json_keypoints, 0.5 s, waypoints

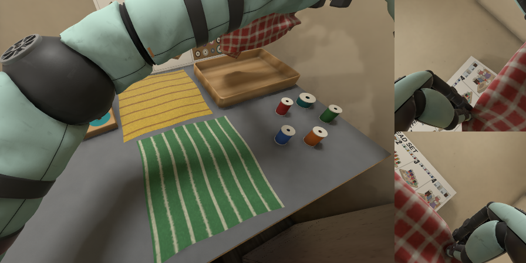R 798 -237 205, 54 25 -80, 72 36 59, 0, tips 12 29 104, 18 40 105, 3 40 106. L 730 -82 212, 58 14 -81, -78 -19 -59, 0, tips 12 -35 104, 18 -41 105, 3 -38 104. Base. Head 0 28. Camera 304 -2 317, 60 0 -80, 0 -100 0
{"right": {"points": [733.4, -267.5, 301.1, 790.6, -240.9, 198.6, 805.1, -233.8, 210.5], "thumb": [12.3, 28.6, 104.0], "index": [18.2, 40.3, 104.9], "middle": [3.0, 39.6, 106.0]}, "left": {"points": [660.6, -98.9, 308.8, 721.9, -84.0, 206.2, 737.5, -80.1, 218.0], "thumb": [11.9, -35.0, 103.9], "index": [17.9, -40.9, 105.0], "middle": [3.3, -37.6, 104.4]}, "base": [0.0, 0.0, 0.000], "head": [0.000, 0.489]}

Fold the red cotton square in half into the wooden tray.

{"right": {"points": [731.9, -268.9, 308.2, 792.3, -240.7, 207.9, 806.4, -233.8, 220.3], "thumb": [18.2, 64.7, 83.1], "index": [14.6, 16.0, 89.8], "middle": [5.4, 24.7, 96.2]}, "left": {"points": [659.1, -99.7, 316.1, 723.0, -83.7, 215.2, 738.3, -80.0, 227.5], "thumb": [18.7, -70.8, 81.2], "index": [15.0, -17.2, 90.2], "middle": [5.3, -26.6, 96.5]}, "base": [0.2, -0.2, -0.001]}
